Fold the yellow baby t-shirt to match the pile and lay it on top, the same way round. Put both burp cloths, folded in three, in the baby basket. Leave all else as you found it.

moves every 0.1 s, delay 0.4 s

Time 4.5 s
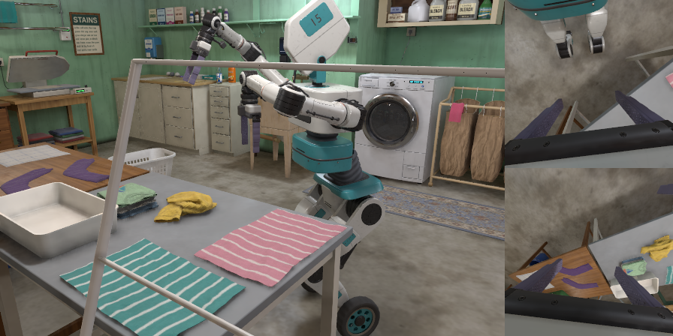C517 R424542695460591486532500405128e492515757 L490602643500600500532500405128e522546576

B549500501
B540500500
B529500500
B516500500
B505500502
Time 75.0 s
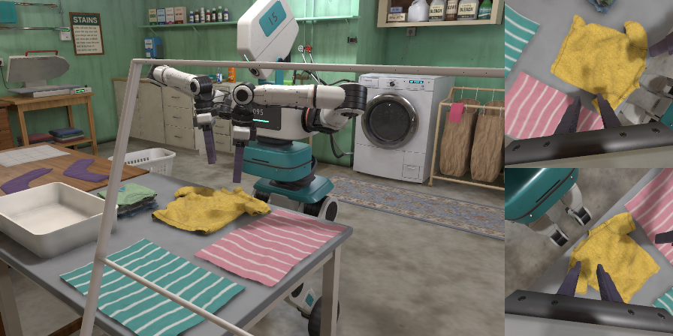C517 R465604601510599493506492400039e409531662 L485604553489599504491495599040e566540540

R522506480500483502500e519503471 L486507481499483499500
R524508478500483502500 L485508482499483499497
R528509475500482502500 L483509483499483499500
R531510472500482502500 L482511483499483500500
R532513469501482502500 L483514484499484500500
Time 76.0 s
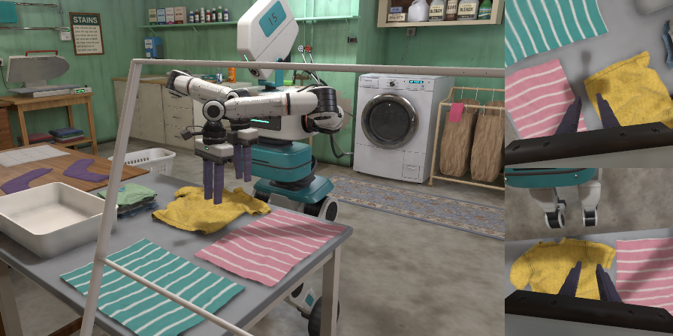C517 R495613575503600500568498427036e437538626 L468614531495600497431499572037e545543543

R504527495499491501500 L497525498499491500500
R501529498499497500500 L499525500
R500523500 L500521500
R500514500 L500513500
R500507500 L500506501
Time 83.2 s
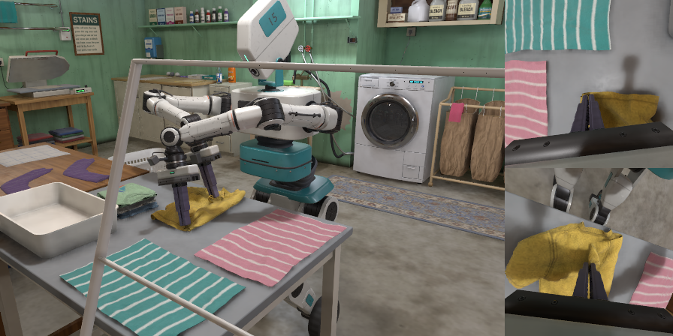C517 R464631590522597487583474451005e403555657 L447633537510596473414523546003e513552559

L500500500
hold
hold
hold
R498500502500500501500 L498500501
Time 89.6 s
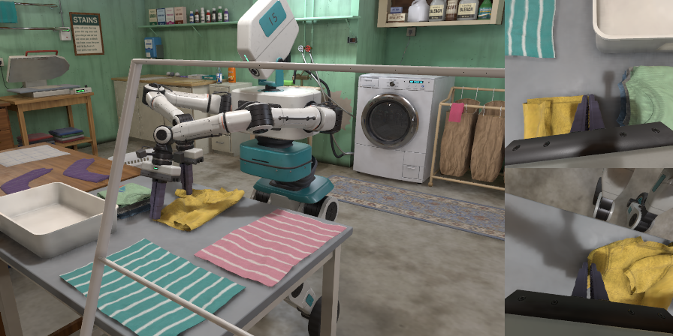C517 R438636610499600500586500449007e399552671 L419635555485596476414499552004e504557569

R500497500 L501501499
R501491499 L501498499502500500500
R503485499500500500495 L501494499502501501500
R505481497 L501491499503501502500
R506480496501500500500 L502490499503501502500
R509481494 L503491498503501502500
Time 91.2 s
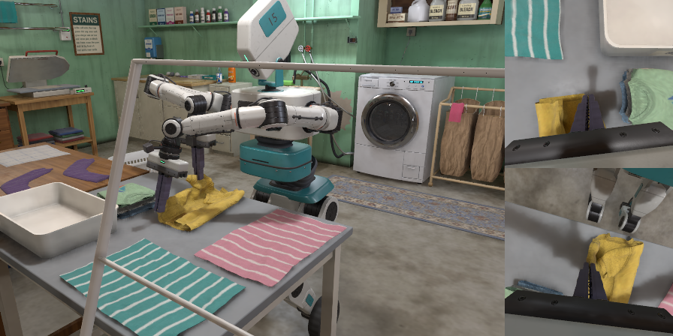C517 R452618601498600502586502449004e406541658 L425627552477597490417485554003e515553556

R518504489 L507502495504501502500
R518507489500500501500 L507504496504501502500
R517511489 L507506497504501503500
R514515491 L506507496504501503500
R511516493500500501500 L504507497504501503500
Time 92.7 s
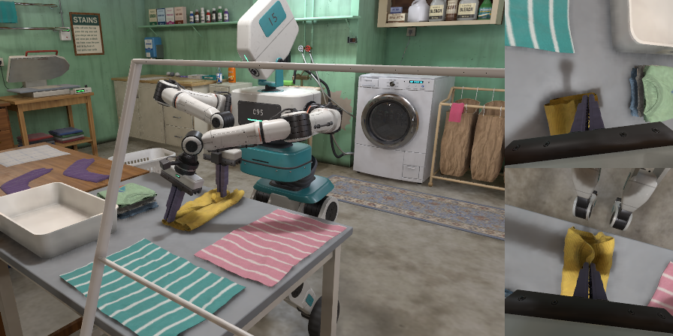C517 R471630590495600503586506449004e420545636 L432633547465594506421467553003e530559545

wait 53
R499498501 L500499500
R498496501 L499498501
R496493502 L498496502
R495492503500500501500 L497496502499499500500
R493493505 L496496502499499499500
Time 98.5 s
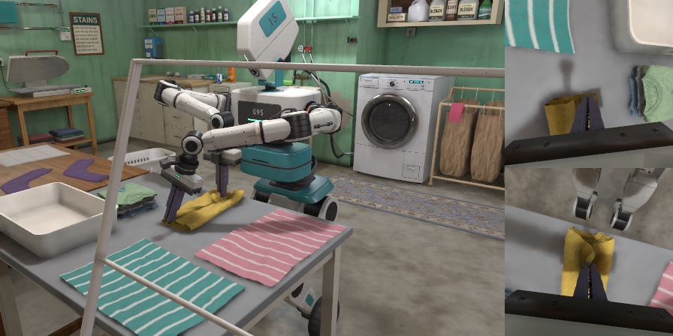C517 R471630590495600504586506449004e420545636 L432633547465594506421467553003e530559545

R492495506 L496497503
R490497505 L495498504
R490500505 L494500504499500500500
R491503506 L494502503
R492505505 L495503502
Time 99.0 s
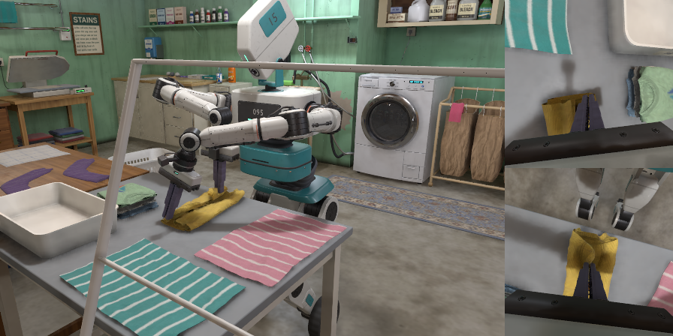C517 R468627592494600504586507449004e418543639 L431631548466594505421469552003e528558546

R495504503 L497503502
R497503502 L498502501
hold
hold
R500500500
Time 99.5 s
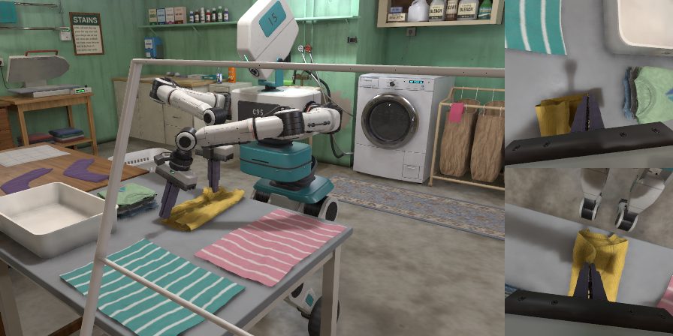C517 R463628594494600504586507449004e414544643 L428632550466594505421469552003e525558548

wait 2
R498500501 L501500500499500498500
R496501503 L502501499498499497500
R493502505 L503501498497499494500
R492502505 L504501498496499492500
R493502504 L503501498496499493500
R495502503500499500532 L502501498497499496525
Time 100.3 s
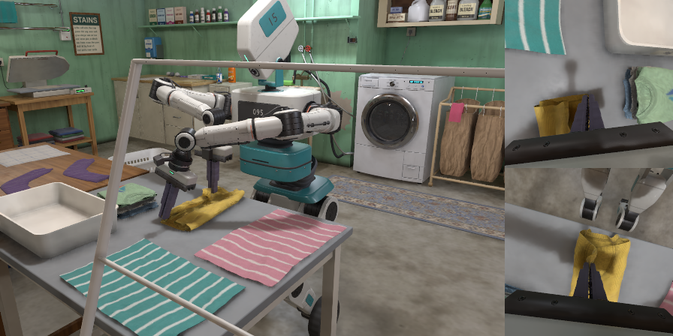C517 R462628595494600504586507449004e414545644 L428632550468595504420471553003e524558549

L501500499
hold
hold
hold
hold
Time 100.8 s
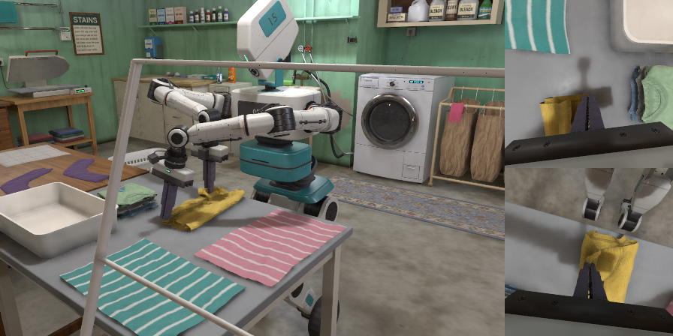C517 R459629597494600504586507449004e411545647 L430633549478597498417482552003e519557553

hold
hold
hold
hold
hold
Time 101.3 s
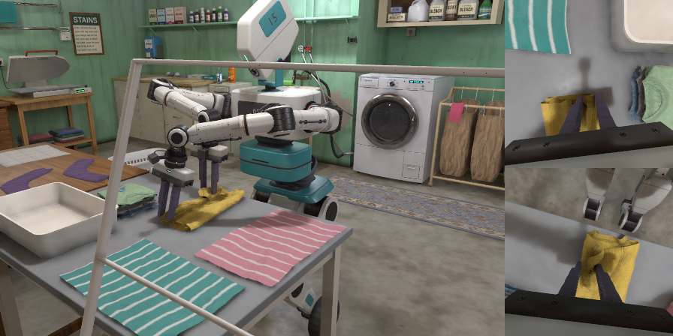C517 R459629597494600504586507449036e411545647 L430632549478597497417482552028e519557552

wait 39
L500500500500500499500
R502500499 L502500499
R505500497 L504500498499500499500
R510499494 L507500495498499498500
R514499492 L510500494498499497500
R517499489499500499500e511497487 L513499492498500496500
R519498487 L515497490498500496500
R521497487499500498500 L516496490498499496500
R521496488499500498500 L517494490497499496500
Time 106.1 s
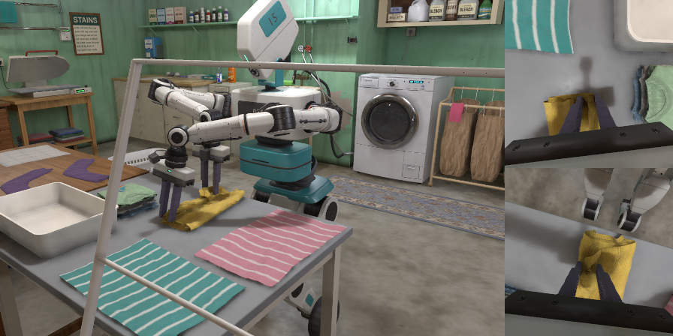C517 R462629595494600504586507449036e414545643 L432633547481598495416486552028e520556552

R515493491499500498500 L515490491497499496500
R509489494498500498500 L513486493498500496500
R506484496498500498500 L511481495499500497500
R504482498499501498500 L511478496499500497500
R502481500499504498500 L511478497499503498500
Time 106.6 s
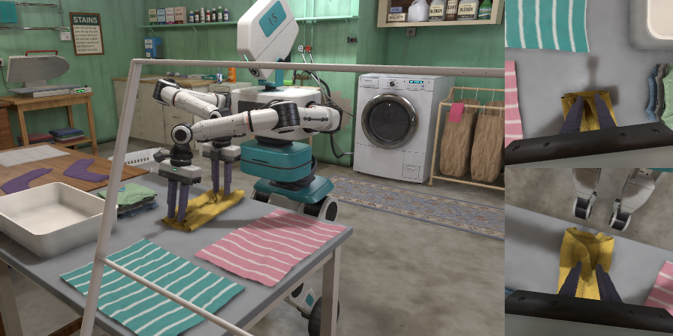C517 R473627589497600503586504449036e420544636 L441630542488599491415495552028e523552550

R499482502499507498500 L510481500500507499500
R498483505499508498500 L511481502501508500500
R497484507499508499500 L512481504501508500500
R495484509500508499500 L514482505501509500500
R493484511500508498500e493489516 L514483507502509500500
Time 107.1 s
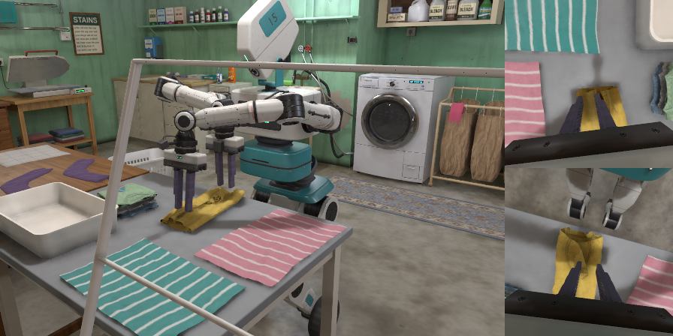C517 R475618588501600500584500446036e420541639 L447619540492599489416500554028e528546549

R492485512500508498500e492490517 L513484507502507500500
R492487511500507499500 L512487508501506499500
R494491508500505500500 L508491506500505499500
R496495506500502500500 L504495503500503500500
L502498501
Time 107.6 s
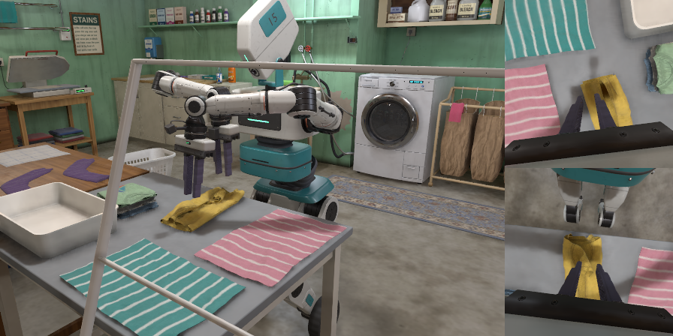C517 R472609592503600498574496433036e416536647 L454609543490599493426498567028e537541546

hold
hold
R497500498500502499500 L500500499501502500500
R492500496500504498500 L500501498501504500500
R485501493500508498500 L500502496500507501500
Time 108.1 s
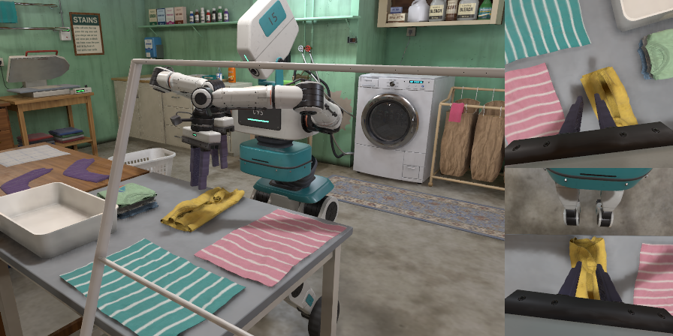C517 R470605596504600498570495429036e414534650 L457606545490599493430498572028e539539546

R479501490500511497500 L500503494500510502503
R476502487500513495500 L499504493501512503500
R474503484500515495503 L498504493501514503505
R474503483500516495500 L498504493500515503500e507505496
R475503483500515495500 L498505493500515504500e507505496
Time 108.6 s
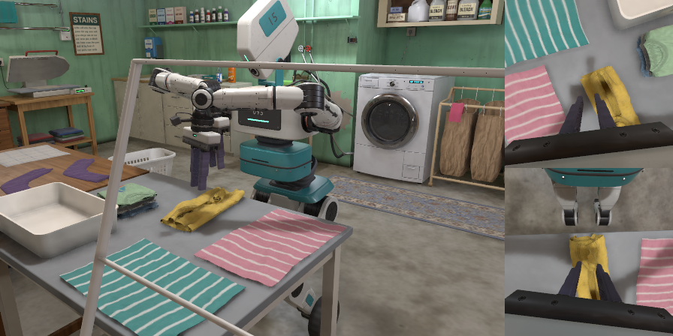C517 R465606593507600497563494423036e411537653 L457606544489599495437497578028e541541545

R477504483500515495500 L498506494501515504500
R478505482500516495500e497505502 L497507495501515503504
R479505481499516496500 L497507496501515503500
R481505481499516496500 L497507496501515503500
R482506482500515495500 L497507496500515503500
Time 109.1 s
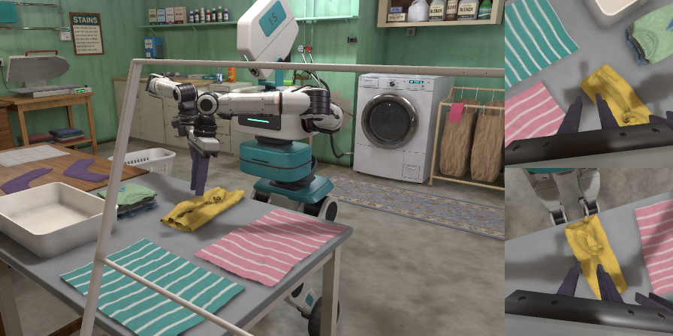C517 R450607583517598494535489407039e407542655 L456609540481598501464492593033e544545542

R483507481500515495503 L497507497500515503503
R485507481500516495500 L496507497500515504500
R486507481500516495500 L496508497500515504500
R487507479501515496500 L496508498499515504500
R488508476502514496500 L495508498498516505500
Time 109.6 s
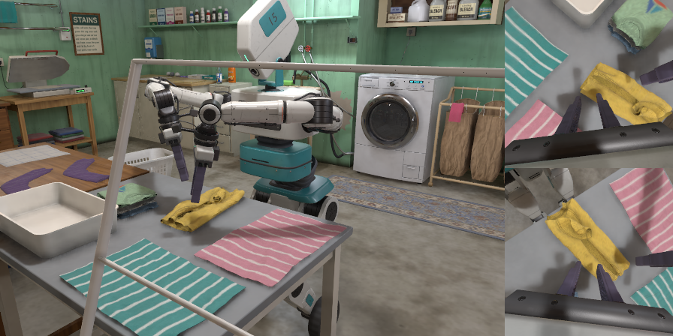C517 R440611572524596488504487401039e407546654 L455613537477597508493490599040e545550540

R490509474502514495500 L494509499498516505500
R492511474503515495500 L493510500498515505503
R494512476503515496500 L493511501498515504500
R497514479502514496503 L494511501498515504504
R499517484502513496500 L494514502498514505500
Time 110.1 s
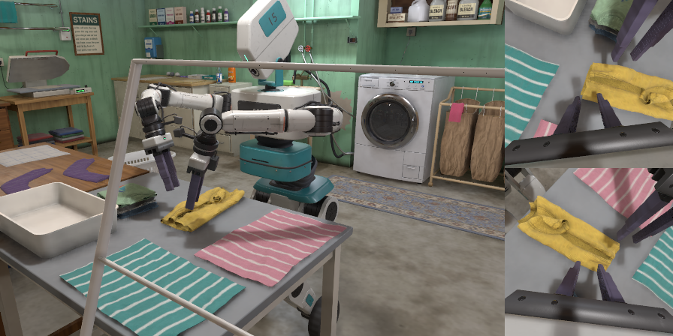C517 R433614561528595484477491403042e410552646 L452617536472595514521492597040e545556539

R500519489502511496500 L495516502498512504500
R500522493501507498500 L497520502499507502500
R500524496 L497521502
R501519498 L498517501
R501512500 L499510500
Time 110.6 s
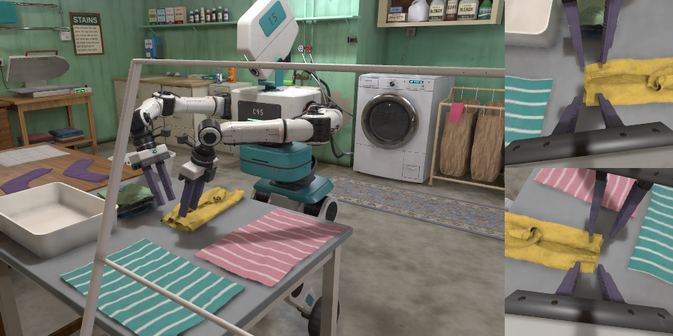C517 R432623550532593482452500412043e416558637 L449624537469593518548499588044e543562539

R500505500 L500504500
L500501500
hold
hold
R500500500 L500500500501500500500
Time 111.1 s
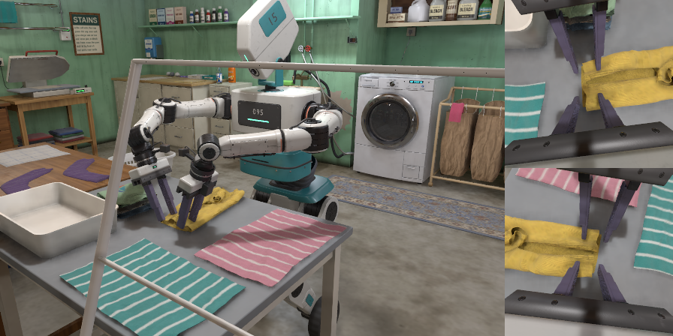C517 R432632549532593481448501414045e416563636 L448632537469593519551500586044e543566539

R500501500502500499500 L500501500502500499500
R500503501504500498500 L500503500504500498500
R501504501504499497500 L500504500505500497500
R501503501503499497500 L500503501504500498500
R500501501502500498500 L500501501502500499500
hold
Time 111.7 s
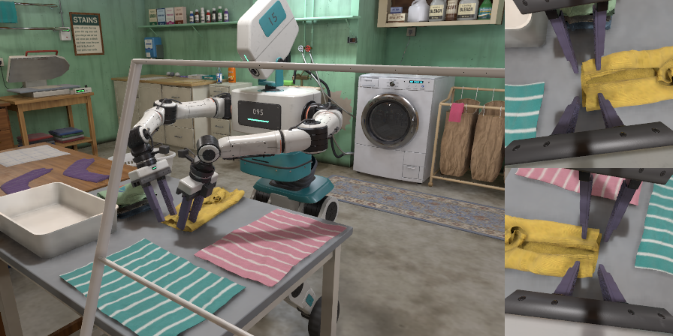C517 R432633549534593484448504415045e418564634 L448633537470593522551496586044e541567540

hold
R500501500 L500500500
R500502500 L500501500
R500504500 L500503500
R500504500 L500504500
R500504500 L500504500
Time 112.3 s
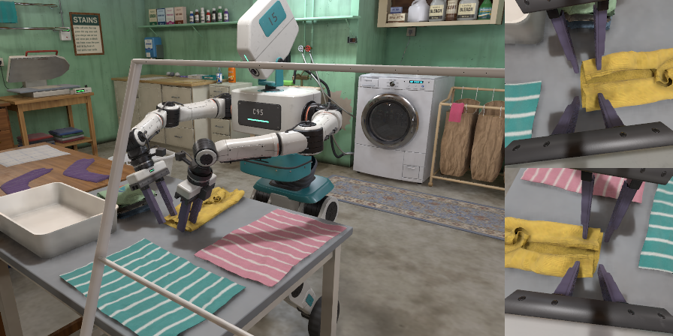C517 R432634549537592487449508414045e420565632 L448634538472592526551491586044e539568540

R500504500 L500504500
R500505500501500500485 L500504500500500500485
hold
R501505501501500500471 L501504501501500499471
hold
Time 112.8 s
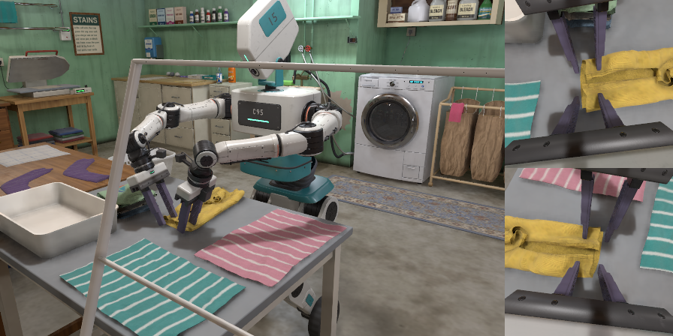C517 R432635549537592487449508414044e420566632 L448635538472592526551492586044e539569540

R502505503501499500490 L501504501500500500490
R501505502500500500492 L501505501500500500492
R501505502500500500493 L501505501500500500494
R499505501
hold
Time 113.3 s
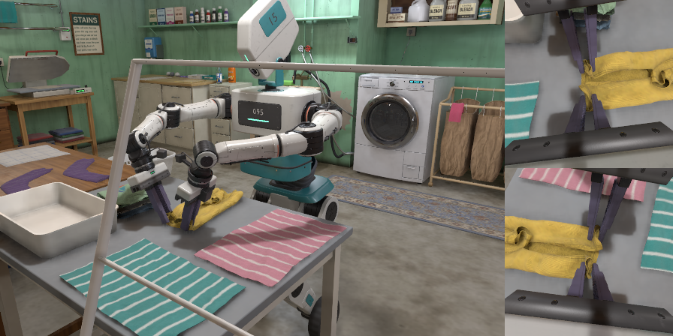C517 R432635549536592487449508414015e420566632 L448635538472592526551491586013e539569540

hold
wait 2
R498503498500500501500 L499504497499500500500
R495501494498500502500 L497502494497500501500
R492496489495500504500 L495497490494500502500
R491489487494501506500 L493490487492500503500
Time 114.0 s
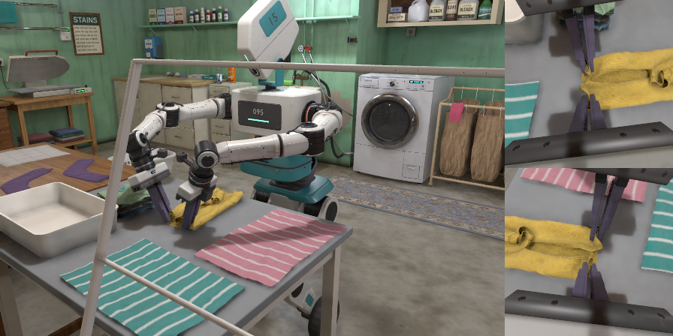C517 R433635550537592487449508414007e419566633 L448635539471592526551491586007e540569540

R495482493494501505495 L496482493493500504500
R500477500496500503500 L501478500495500503500
R504475506497500502500 L504475506497500502500
R506474509498500501500 L506475510498500501500
R507476511498500500500 L508476512498500501500
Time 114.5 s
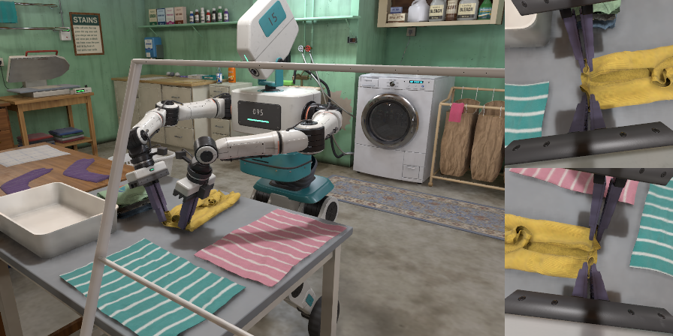C517 R430631545530593479448497414007e418562634 L446631534467593517551502586006e541566540

R508478513498500500500 L508478513
R509479515499500501500 L509479515499500501500
R510480516499499501500 L511480516
R512483517499499501500 L512484518499500501500
R512487519499500500500 L512487519
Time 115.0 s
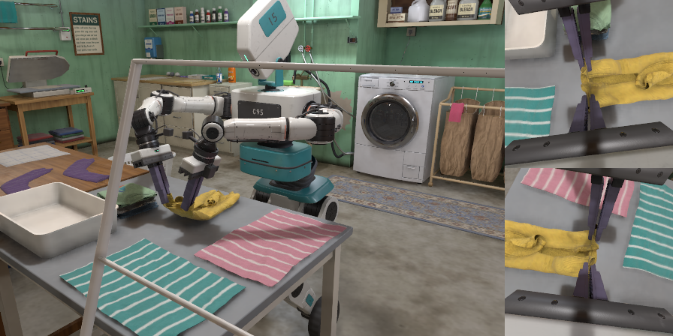C517 R433617551528593474448492415004e411554643 L449617540465593513551508586006e548558538

R512489520499500500500 L512488520498501500500
R513490520499500501500e494488519 L513490521498501500500
R514493521499500501500e495488519 L513493522499500501500
R514494522499500500500 L514494522499500501500
R513497523499500500500 L514496522499500501500e512493500
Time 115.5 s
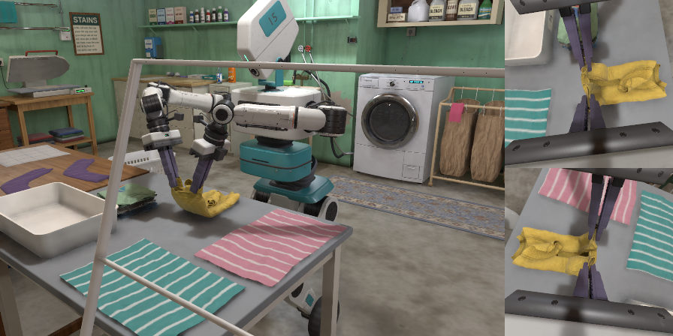C517 R439608561526592472449489415004e407547653 L455608550463592510551511585006e555553538

R513499522499500501500 L514499523499500501500e510492501
R514502522499500501500 L514503523
R514505522499499501500 L514505522499500500500
R513507521499499501500 L514507522498501501500
R513509521498500500500 L513509521
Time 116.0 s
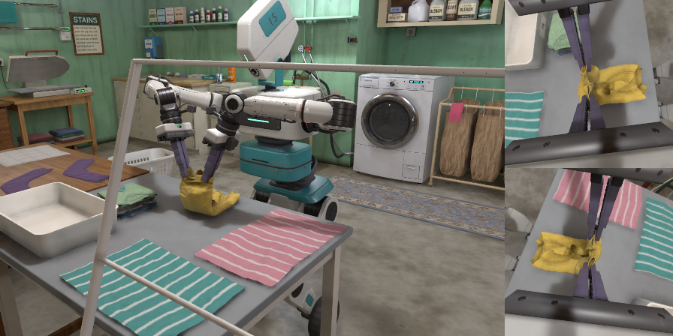C517 R446606573524592469449485415004e403542664 L463606563461592507551515585006e561549538

R513511520498500500500 L512511520499500500500
R512514519499500501500 L512514519499500500500
R510517517499500501500 L511517518499500501500
R509520514499500501500e498502506 L510520516499500501500
R507522512499500501500e499501503 L508523512498500501500
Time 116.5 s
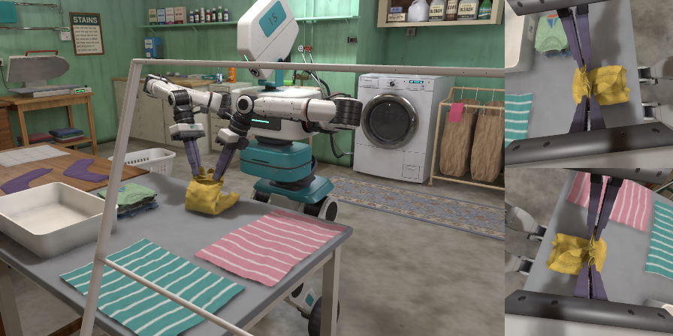C517 R454610585523591466449481416004e401543673 L470610575460592504551518584006e564549538

R506522509498500501500e498505502 L506523509498500501500
R505522506 L504522507
R503520505499500501500 L503520505499501501500
R501514502499500501500 L502514502
R501509501 L501508501499500500500
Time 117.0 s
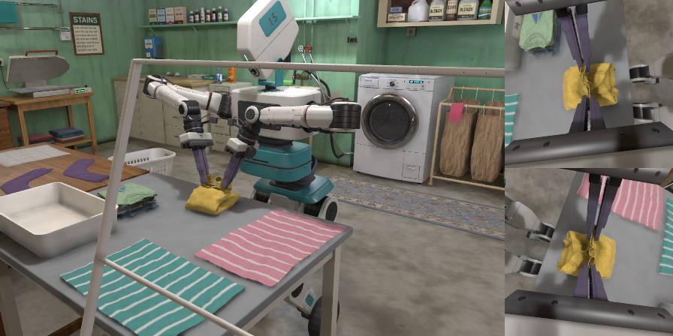C517 R458621592521591464450478416004e400545676 L475621582458591501550522584006e563553537

R500504500 L500504500
hold
hold
L500500500
hold
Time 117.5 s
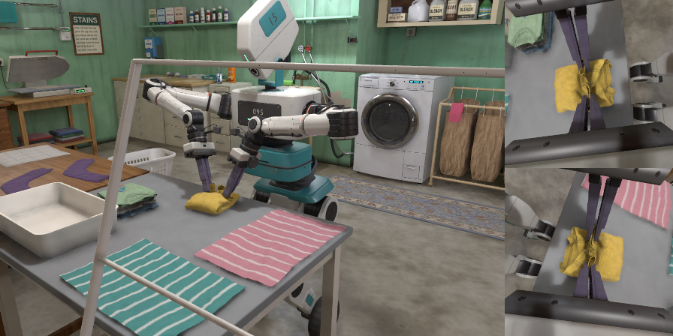C517 R459628594521590462450477417004e399548675 L476628584457590500550524583006e562556536

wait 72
R500500501501500499500 L501500501502499499500
R500499502504500497500 L501499501505499498500
R501499502505500497500 L501498501506500497500e505498500
R502499501505499497526 L501498502506500497524
R501499501
hold
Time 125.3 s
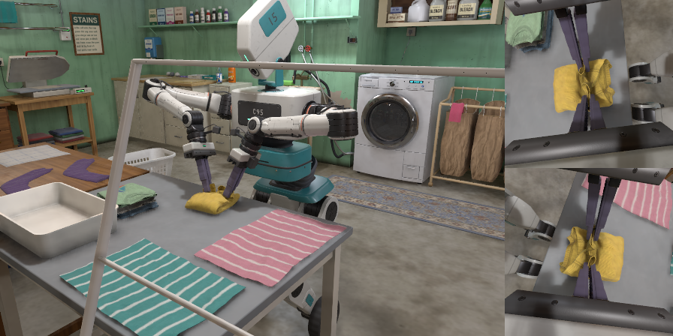C517 R459628594522591465449480416004e399548675 L476628584459591503550520584006e563557536

hold
hold
hold
hold
R501500502501500499500 L501500502501500500500
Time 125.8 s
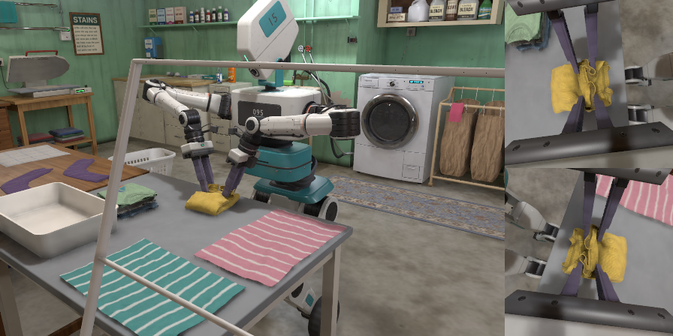C517 R460627595525592469450485415030e399548674 L476627585461592508550514585030e564556536

R503500505502500498500 L503500505502500499500
R505500508504500497500 L505499508504500497500
R507499512506500497500 L507499512506500496500
R510498516507500496500e501497500 L510499516507500496500
R512498518507500495500 L511498518507500496500
R510498517507500495500 L511497517507500496500
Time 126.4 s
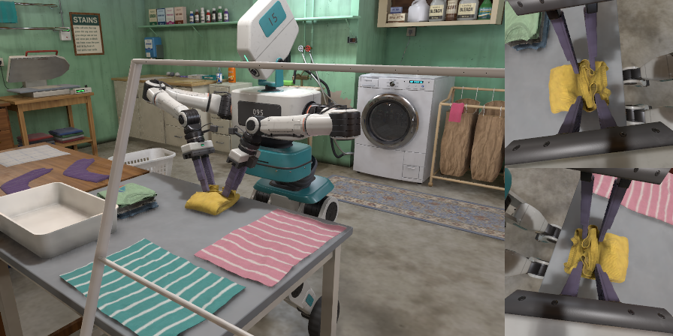C517 R461627597528592472449490414030e399549674 L478627587463592511551510586030e564556536

R508496515507500496500 L510496515507500496500
R504491512 L509492509504500497500
R500487509 L509487504
R497484508 L508483501e509489501
R496481506 L507481498e509488502
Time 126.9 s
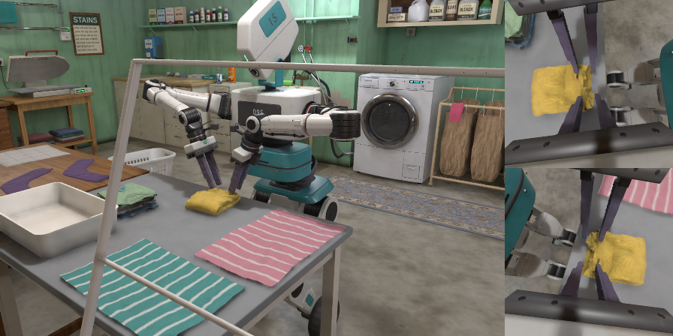C517 R466626606535593485449505414030e399549675 L483626596470592523551495586030e564557536

R495481503500500502500 L505481496498501499500
R494483500499500505500 L503483495495501499500
R494486498499500506500 L500485494495500499500
R495488497499500505500 L500487494495500499500
R496491497 L500492495496500499500
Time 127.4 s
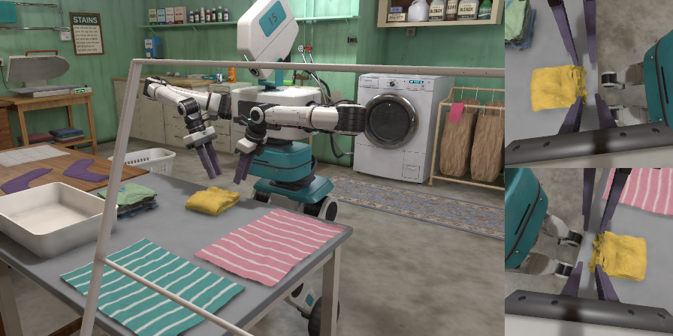C517 R465617609534593485449505414030e399545681 L487617596471593523551494586030e568552537

R497494498500500502500 L499495497498500499500
L499498498
hold
hold
R499500497 L498500498
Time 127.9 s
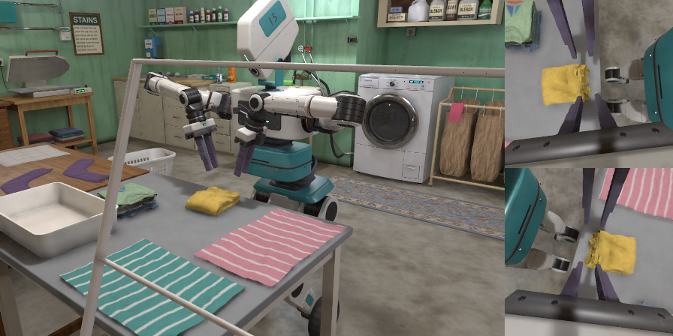C517 R462611608526595484448500414030e400541680 L487611593473595516551500586030e566547538

R498501493500500499494 L495500495500500500494
R496502487 L491502490500500501500
R495503483499500499489 L487504487501500501489
R494506480499499499500e501502488 L485506485501500501500
R493508479499500499484 L485508484501500501495
R494510481499500499500 L486510485501500501500
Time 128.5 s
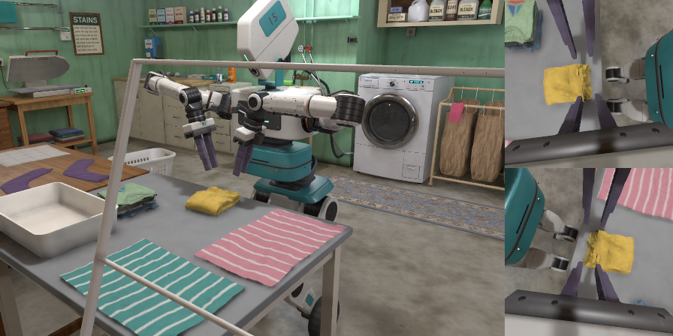C517 R461611606527595484449500414030e400541678 L486611591473595516551500586030e566548538

R493512482499500499500 L488512487500500502500
R493515484 L489515488
R493518486 L491518488
R495521490500500500500 L494521493e497507499
R498522495 L497521496500500500500
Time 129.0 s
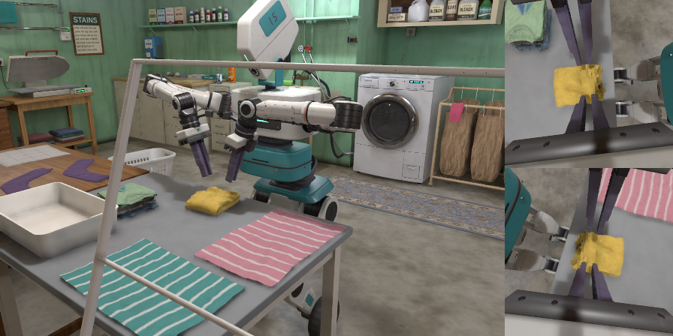C517 R458615595529594483449500414014e401544671 L478615583471594518551499586014e564553537

R499520498 L499520499
R500518500 L500518500
R500513500 L500513500
R500508501 L500508500
R500503500
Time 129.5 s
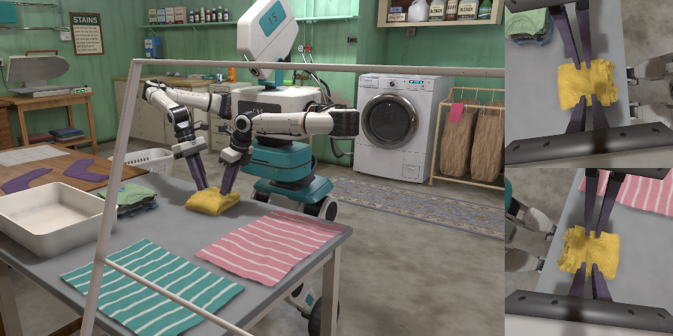C517 R456626590529594483449500414014e401550666 L475626579471594518551500586014e563558536

R500501500
hold
hold
L500501500
R500502500 L500502500
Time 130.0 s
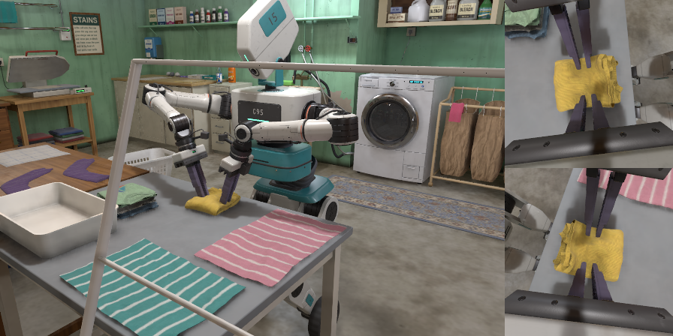C517 R456631590529594483449500414014e400552666 L475631579471594518551500586014e562560536

R500503500 L500503500
R500503500 L500504500
R500503500 L500504500
R500503500 L500503500
R500503500500500500514 L500503500500500500514
R500504500
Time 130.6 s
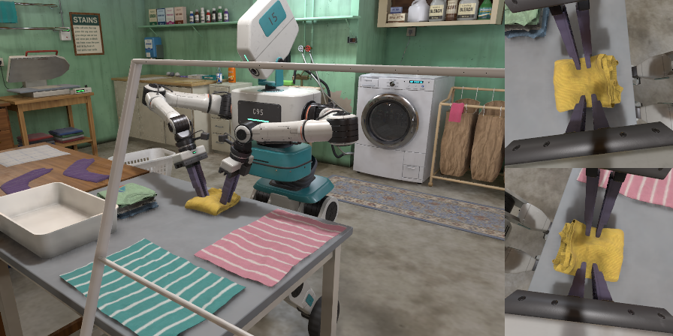C517 R456632590529594483449500414014e400552666 L475632579471594518551500586014e562560536

R500504500 L501502500
R500504500
R500504500 L500502499
L500503499
R500504499500500500515 L500502500500500500515
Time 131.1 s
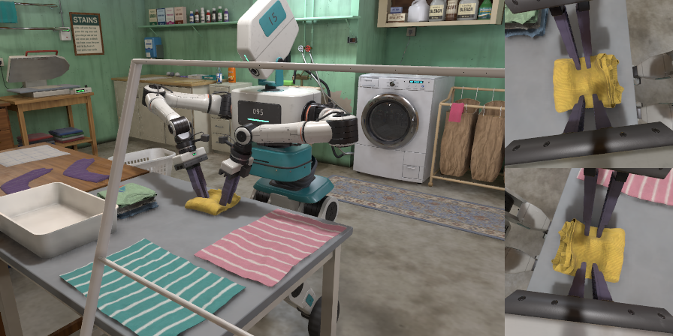C517 R456634590529594483449500414028e400553665 L475633579470594518551500586027e562561536

L500502500
R499503499
hold
R499503499500500500515 L499503500500500500514
hold
